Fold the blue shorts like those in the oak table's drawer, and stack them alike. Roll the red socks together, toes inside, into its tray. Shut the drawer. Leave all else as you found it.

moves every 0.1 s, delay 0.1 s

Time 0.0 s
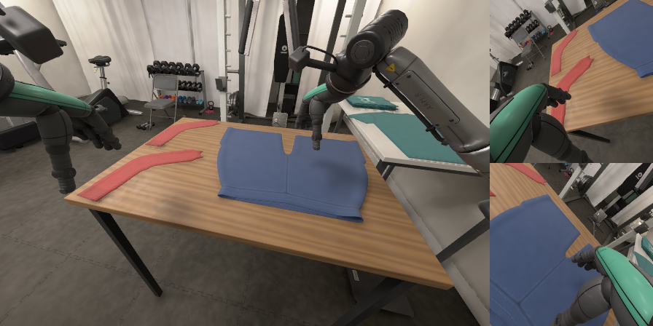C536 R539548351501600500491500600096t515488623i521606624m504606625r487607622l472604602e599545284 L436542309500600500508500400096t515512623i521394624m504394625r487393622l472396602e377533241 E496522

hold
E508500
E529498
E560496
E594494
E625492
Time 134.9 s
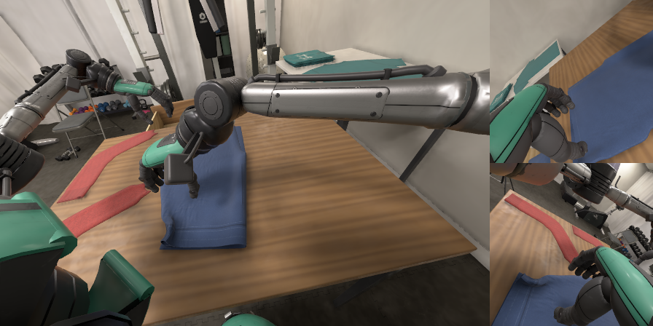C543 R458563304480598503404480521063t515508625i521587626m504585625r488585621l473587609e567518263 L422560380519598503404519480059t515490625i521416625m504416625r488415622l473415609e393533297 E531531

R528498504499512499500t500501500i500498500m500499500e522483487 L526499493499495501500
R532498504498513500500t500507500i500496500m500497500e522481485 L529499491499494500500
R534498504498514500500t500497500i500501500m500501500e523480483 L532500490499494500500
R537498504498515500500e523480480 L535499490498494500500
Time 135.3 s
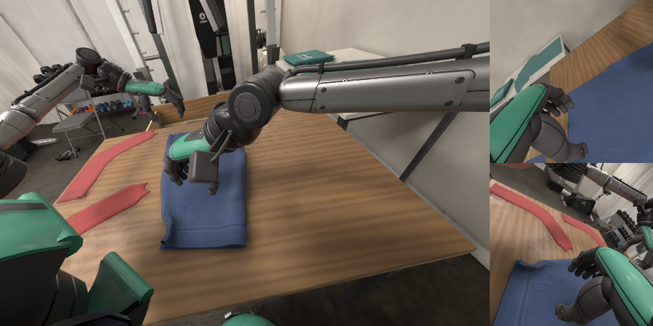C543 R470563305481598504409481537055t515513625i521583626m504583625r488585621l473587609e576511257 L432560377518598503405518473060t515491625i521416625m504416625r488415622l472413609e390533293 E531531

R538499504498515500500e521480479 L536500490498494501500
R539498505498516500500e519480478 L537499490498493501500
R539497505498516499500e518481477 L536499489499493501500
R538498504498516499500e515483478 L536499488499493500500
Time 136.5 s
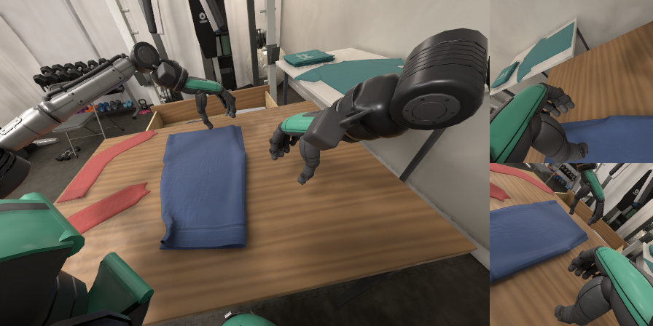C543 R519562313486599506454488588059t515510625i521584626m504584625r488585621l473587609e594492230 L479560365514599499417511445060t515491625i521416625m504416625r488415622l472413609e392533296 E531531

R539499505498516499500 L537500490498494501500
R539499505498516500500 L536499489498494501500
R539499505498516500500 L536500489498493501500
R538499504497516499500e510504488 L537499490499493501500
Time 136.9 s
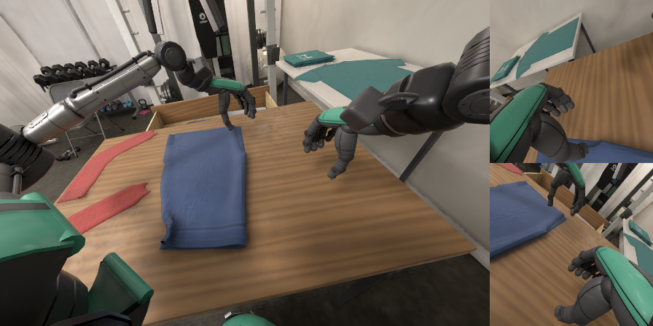C543 R533562315487599507473490596059t515510625i521584626m504584625r488585621l473587609e597491224 L492560361513599498421508439060t515491625i521416625m504416625r488415622l472413609e398533303 E531531

R539498505497516499500e510506490 L537499490499493500500
R539499505498516499500e513511491 L537499490498493500500
R539499505498516499500e511509491 L536500489498493501500
R539499504498516500500e507506492 L537500489498494501500
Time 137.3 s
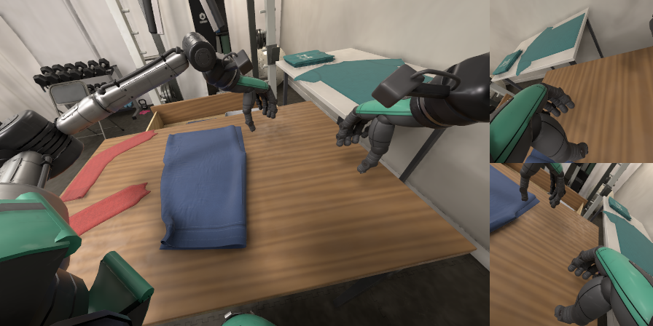C543 R551561317490599506498494600059t515510625i521584626m504584625r488585621l473587609e601494220 L508560357512599496428506430060t515491625i521416625m504416625r488415622l472413609e407534311 E531531

R539499505498516500500 L537500489499494501500
R538498505498516500500 L536499490499493501500
R538498505498516499500e507508497 L536499490499493501500
R537499504498515499500 L535499490498494501500
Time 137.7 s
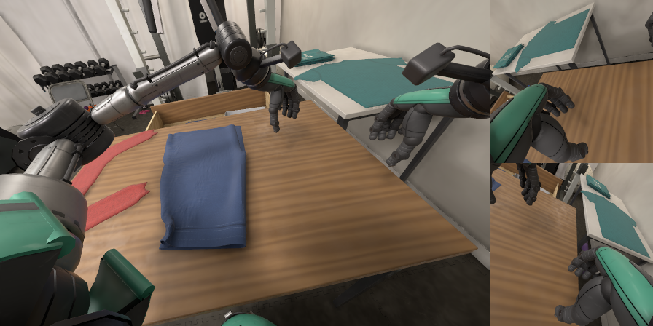C543 R565560319491599505517496598059t515510625i521584626m504584625r488585621l473587609e604496217 L522560353511599495434504425060t515491625i521416625m504416625r488415622l472413609e420533318 E531531

R536500504498514499500 L534499490498494500500
R533500504498513500500 L530500491499494500500
R530499504498513500500 L527500492499495500500
R526498503498511499500 L524500493499496501500
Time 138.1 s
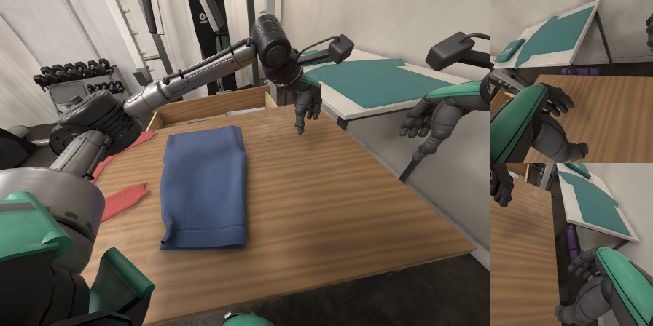C543 R578561321492600504536499593059t515510625i521584626m504584625r488585621l473587609e605498217 L534560350511599494440501420060t515491625i521416625m504416625r488415622l472413609e432533322 E531531

R521498503499509499500 L521500494499496501500
R516499502499507500500 L516499495
R512499502499505500500 L511499496500498500500
R506499501 L506499498
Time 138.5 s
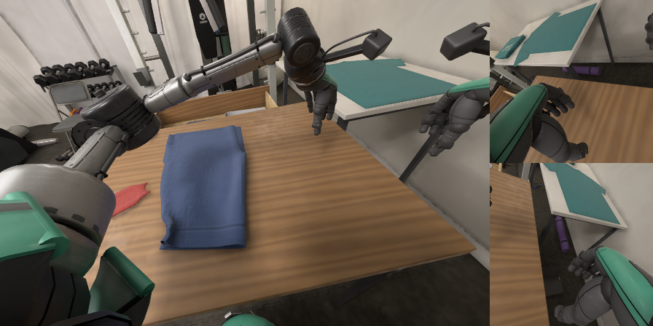C543 R586560322493600503546501589059t515510625i521584626m504584625r488585621l473587609e605498217 L542560348510599493444500417060t515491625i521416625m504416625r488415622l472413609e440532324 E531531

R502499500500501499500 L502500499
hold
hold
hold
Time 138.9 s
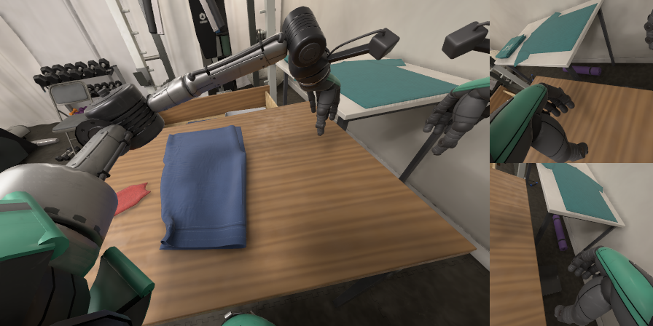C543 R587560322494600503547500589059t515510625i521584626m504584625r488585621l473587609e605498218 L542560348510599493444500417060t515491625i521416625m504416625r488415622l472413609e441532324 E531531

B499501503
B498506513
B495512528
B493519543
B490525556
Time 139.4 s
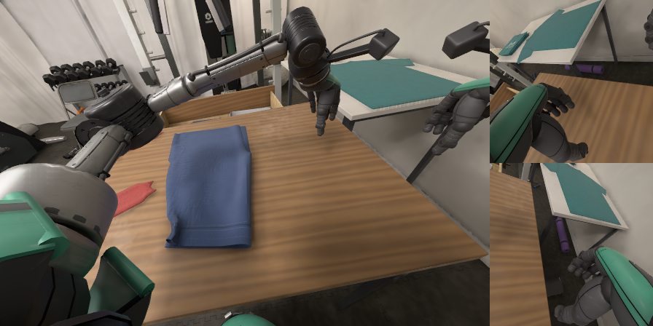C543 R586560322493600503546500589059t515510625i521584626m504584625r488585621l473587609e604498218 L542560348510599494444500417060t515491625i521416625m504416625r488415622l472413609e440532324 E531531

B488529566
B485532574
R499499499 B485533578
B485533578
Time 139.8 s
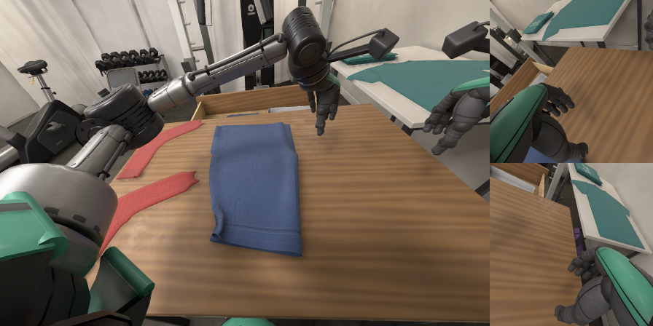C543 R586560322494600503546500589059t515510625i521584626m504584625r488585621l473587609e602498221 L542560348510599493444500417060t515491625i521416625m504416625r488415622l472413609e435532322 E531531

B486532575
B486530570
B488527561
B491521550
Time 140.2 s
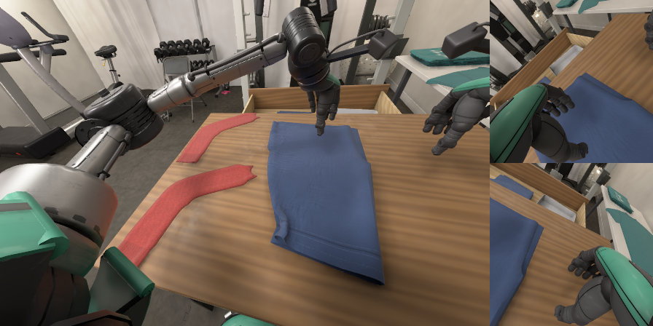C543 R587560322494600503546500589059t515510625i521584626m504584625r488585621l473587609e603498220 L542560348510599493444500417060t515491625i521416625m504416625r488415622l472413609e437532322 E531531

B494515536
B497509521
hold
hold
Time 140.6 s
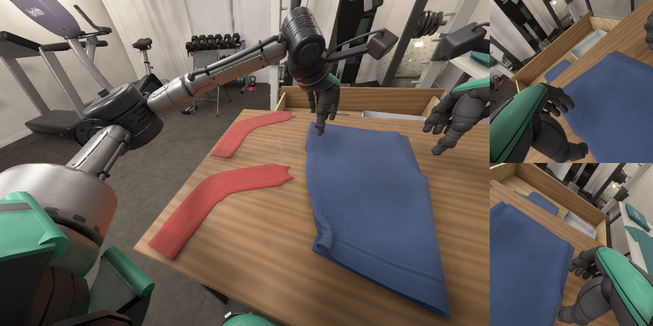C543 R587560322494600503546500589059t515510625i521584626m504584625r488585621l473587609e605498218 L542560348510599493444500417060t515491625i521416625m504416625r488415622l472413609e441532324 E531531

hold
hold
hold
E499500
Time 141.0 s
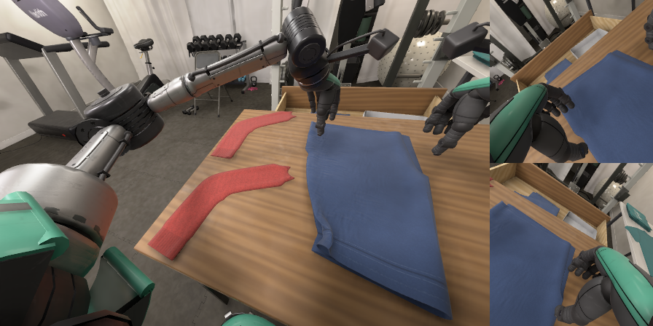C543 R587560322494600503546500589059t515510625i521584626m504584625r488585621l473587609e605498218 L542560348510599493444500417060t515491625i521416625m504416625r488415622l472413609e441532324 E531531

E484499
E455496
E422493
E399491
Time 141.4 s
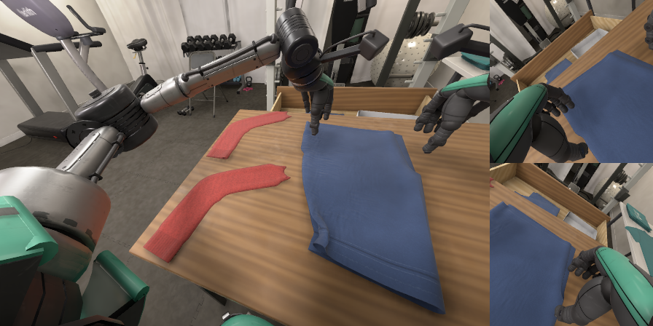C543 R578560329493600503539500592059t515510625i521584626m504584625r488585621l473587609e605498226 L531560351511599494451500413060t515491625i521416625m504416625r488415622l472413609e433532318 E526531

E395490
E413492
E445495
hold
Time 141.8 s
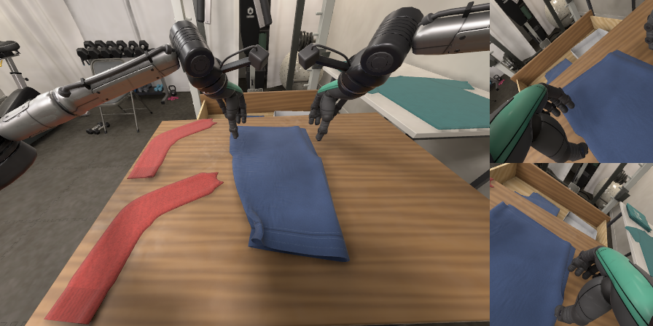C543 R533560351493600500501500600059t515510625i521584626m504584625r488585621l473587609e598498266 L482560353512599499488500401060t515491625i521416625m504416625r488415622l472413609e403532285 E503529

hold
hold
hold
hold
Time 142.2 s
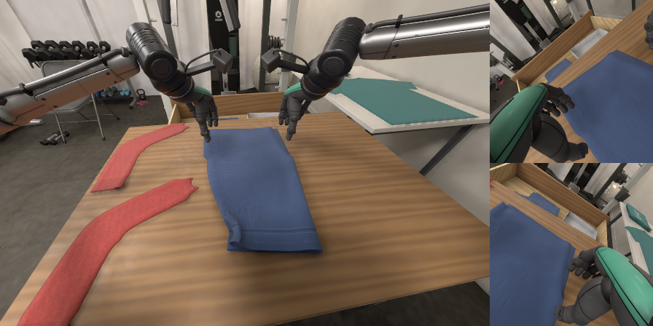C543 R526560353493600499495500600059t515510625i521584626m504584625r488585621l473587609e595498272 L475560352512599499494500400060t515491625i521416625m504416625r488415622l472413609e400532279 E500529

hold
R500503500 L501503500
R500506500 L502506500
R500511500 L503511501
R500514501 L503514501
R500517501500501500500 L503516501500499500500
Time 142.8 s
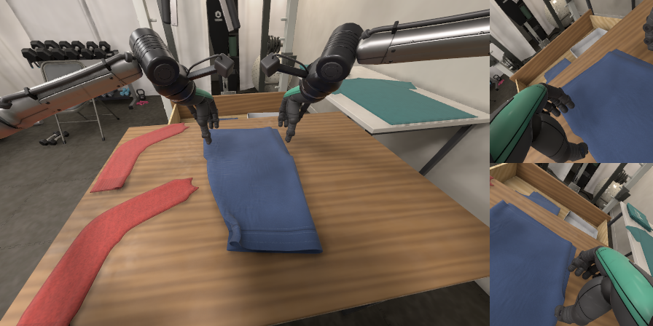C543 R526564353493600499495500600059t515510625i521584626m504584625r488585621l473587609e595500273 L476563352512599499494500400060t515491625i521416625m504416625r488415622l472413609e400534280 E500529

R500517501 L503516501
R500517500 L503517501
R500517500e504513505 L503518501500499499500
R500517500500501500500 L502518501
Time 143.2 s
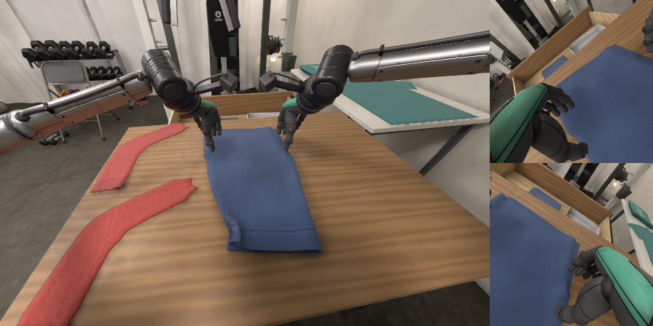C543 R526571353493600499495500600059t515510625i521584626m504584625r488585621l473587609e595503275 L477570353512599500495500400060t515491625i521416625m504416625r488415622l472413609e401537280 E500529

R501518501 L502518501
R500518501 L501517500
R500518500 L500517500500499500500
R500518499 L500518500
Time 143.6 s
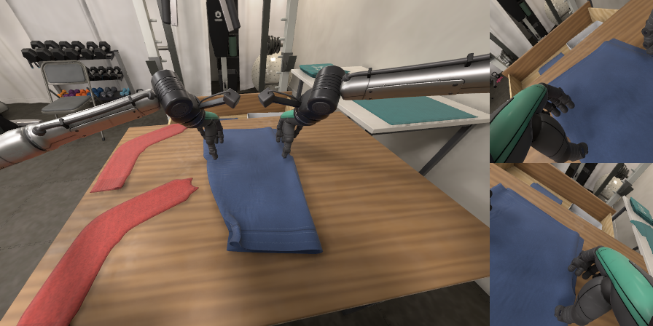C543 R526578353493600499496500600059t515510625i521584626m504584625r488585621l473587609e595507277 L477578353513599500496500400060t515491625i521416625m504416625r488415622l472413609e401540280 E500529

R500517500 L500518500
R500517500 L500517499e499503499
R500515500e503514504 L500515500
R500512499e503512503 L500512500
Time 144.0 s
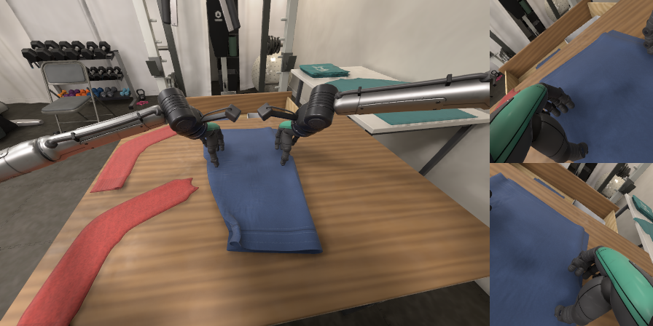C543 R526586353493600499496500600059t515510625i521584626m504584625r488585621l473587609e596510278 L477586353512599500497500400060t515491625i521416625m504416625r488415622l472413609e401542279 E500529

R501509499e501509503 L500509500
Re501504501
R500501500 L500502499
R500501500500500499500
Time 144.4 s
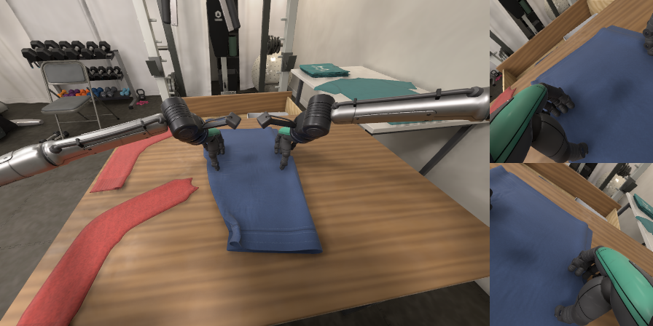C542 R526588354492600500496500600059t515510625i521584626m504584625r488585621l473587609e596513279 L477588354513599500497501400060t515491625i521416625m504416625r488415622l472413609e401543279 E500529

hold
hold
R500501500499500500500t500504500i500496500m500495500r500495500l500496500 L500502500498500500500t500495500i500505500m500505501r500505500l500506500
R500502500
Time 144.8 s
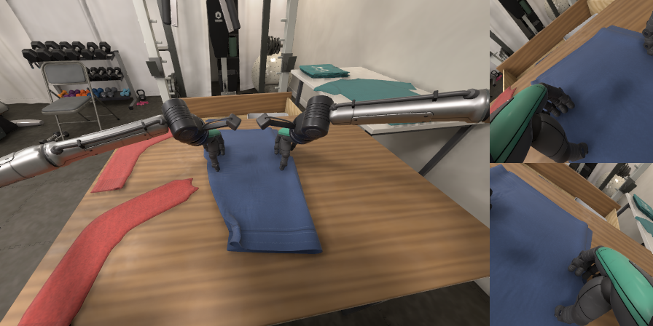C542 R526588354493600499496500600058t515510625i521583626m504584625r488584621l473586609e596513279 L477588354513599500497500400059t515490625i521417625m504416625r488416622l472415609e401543280 E500529

R500502501499500500500i500495500m500495500r500495500l500496500 L500503500498501500500i500505500m500505500r500505500l500505500
R500502500t500504500i500495500m500495500r500495500l500496500 Lt500496500i500505500m500505500r500505500l500505500
Ri500495500m500495500r500495500l500496500 Lt500496500i500505500m500505500r500505500l500506500
Rt500504500i500495500m500495500r500495500l500496500 Lt500496500i500505500m500505500r500505500l500505500
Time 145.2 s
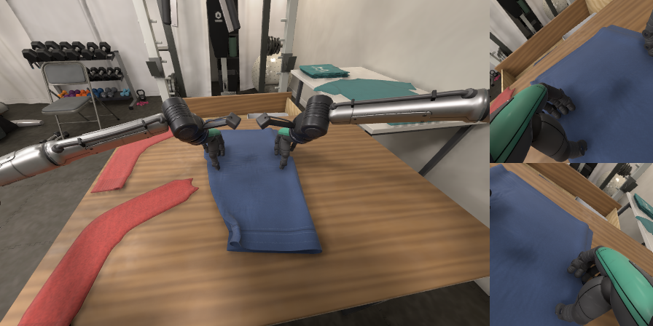C542 R526589354493600499496501600050t515513625i521579626m504579625r488578621l473580609e596513280 L477588354513599499496499400049t515486625i521423625m504420625r488421622l472422609e401543280 E500529

Rt500504500i500494500m500495500r500495500l500496500 Lt500496500i500505500m500505500r500505500l500505500
Rt500505499i500494499m500495500r500495500l500496500 Lt500495500i500505500r500505500l500505500
Rt500505499i500493499m500495500r500495500l500496500 Lt500495500i500505500m500504501r500505500l500505500
Rt500505500i500494500m500495501r500495500l500496500 Lt500495500i500506500m500504501r500505500l500505500
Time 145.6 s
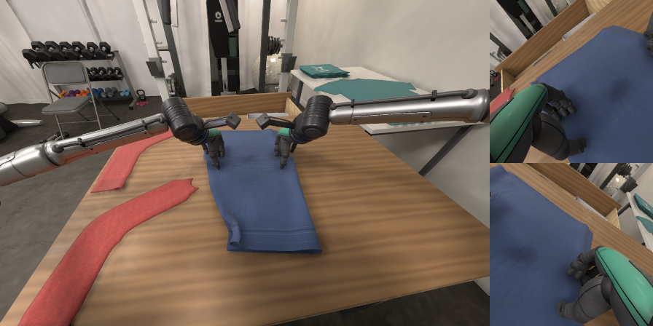C542 R526589354493600499496501600041t515517624i521573625m504574625r488571621l473575609e596513280 L477588354513599499496499400040t515482625i521429626m504425625r488427622l472429609e401543280 E500529

Rt500504500m500495500r500495500l500496500 Lt500494500i500506500m500504501r500505500l500505500
Rt500504500i500496500m500495500r500495500l500496500 L500503499t500494500i500506500m500505500r500506500l500505500
Rt500505500i500494500m500494500r500495500l500495500 Lt500494500i500506500m500506500r500506500l500505500
Rt500505500i500494500r500495500l500495500 Lt500493500i500506500r500506500l500505500
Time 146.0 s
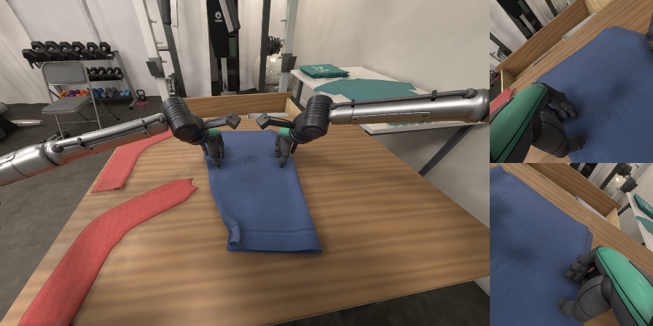C542 R526589354493600499496501600032t515521624i521567626m504569625r488565621l472570609e596513280 L477588354513599499496499400030t515477625i521436626m504428625r488433622l472435609e401543280 E500529

Rt500505500i500494500m500495500r500495500l500495500 Lt500493499i500506500m500505500r500506500l500505500
Rt500506500i500494500m500495500r500495500l500495500 Lt500492499i500507500m500505500r500506500l501505500
Rt499506500i500493500m500495500r500495500l500494500 Lt499493499i500507499m500505500r500506500l501505500
Rt499507500i500493500m500495500r500495500l500494500 Li500508499m500505500r500506499l500505500
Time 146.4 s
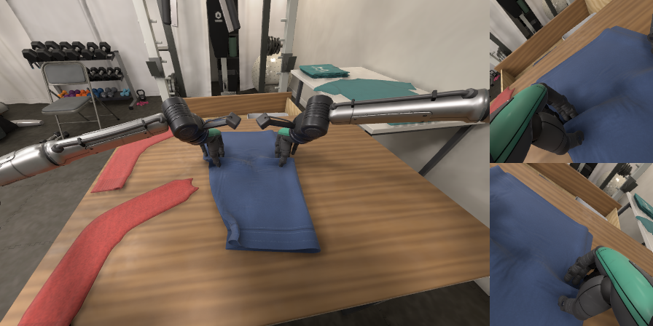C542 R526588354493600499496501600022t515525625i521561626m504564626r488559622l472564609e596513280 L477588354513599499496499400019t516471625i521442626m504433625r488440622l472441609e401543280 E500529

Rt500508499i500492499m500494499r500495500l500494500 Lt499494499i500507499m499505500r500506499l500505500
Rt500508499i500492499m500494500r500495500l500494500 Lt500493499i500507499m499505500r500506500l500505500
Rt500504499i500492499m500495500r500495500l500494500 Lt500498499i500507498m500505500r500505500l500505500
Ri500493498m500495500r500495500l500494500 Li500503499m500505500r500506500l500504500
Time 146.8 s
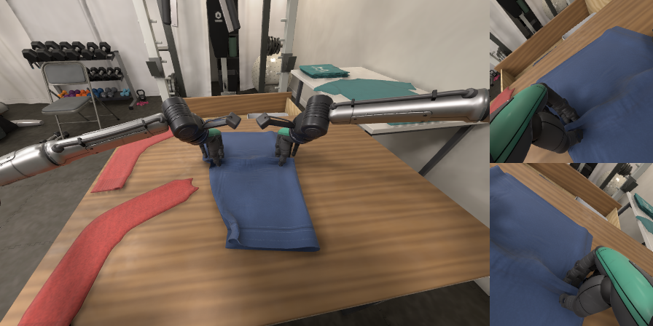C542 R526588354493600499496501600013t515528625i522554626m504558626r488553622l472556610e596513280 L477588354513599499496499400012t516469625i521447626m504439625r487447622l472448609e401543280 E500529

Ri499493498m500494500r500494500l501494500 Lm500505500r500506499
Rm500494499 Lm500505500
Rm500494500 Lm500505500
Rm500494499 Lm500503500
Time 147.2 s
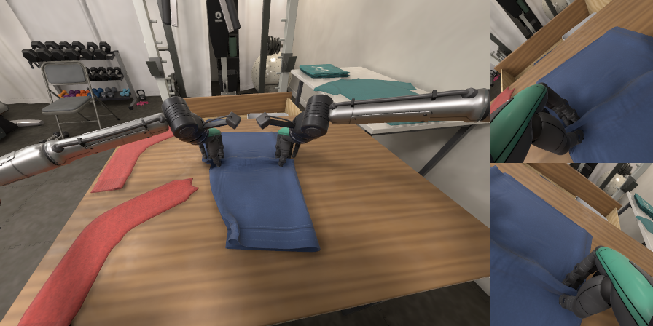C542 R526588354493600499496501600009t515527625i521549625m504552626r488548622l473550610e596513280 L477588354513599499496499400011t516472625i521448626m504443626r487452622l472451609e401543280 E500529

Rt500507499i500499500m500499500 Lt501481495i499509497m500504498r501500500l500499500
Rt502523494i499491496m501496497 Lt503466486i498518492m501508495
Rt504538485i498483492m501492495 Lt505456478i497524488m501512494r500501500
Rt506547476i497477487m501488493 Li497524487l500501500
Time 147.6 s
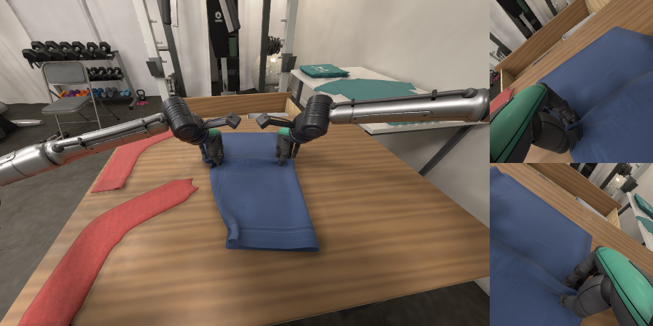C542 R526588354493600499496501600004t515530625i521548625m504550625r488547622l473549610e596513280 L477588354513599498496499400002t517465624i521449626m504447624r488451622l472450609e401543280 E500529

R501502501 Li498525487
Ri497476487 Lt504460478i497526486m501510495r502507496
Rt506543477m501488494 Lm501511495
Rt506544477 Lt504459478i497527486m500511495
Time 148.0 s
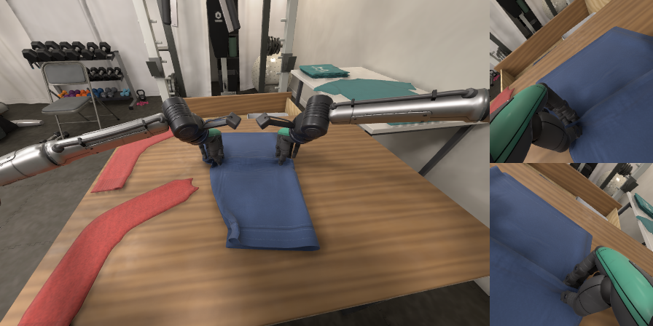C542 R526588354493600499496501600002t515533624i521549625m504550625r488547622l473549610e596513280 L478588354513599498496499400001t517464624i521449626m505447624r488452622l472451609e401543280 E500529

Rm502487494 Lr501504498
hold
Lm501511494
Rm502487493 Lt504459477
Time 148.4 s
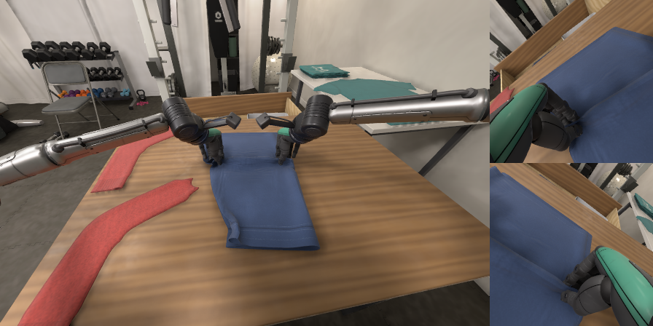C542 R526588354493600499496501600001t515533624i521549625m504550626r488547622l473549610e596513280 L478588354513599498496499400001t518464624i521448626m503448624r488453621l472451609e401543280 E500529

Lm502511495
hold
R501501501 L499501500
R501499501 L499499500
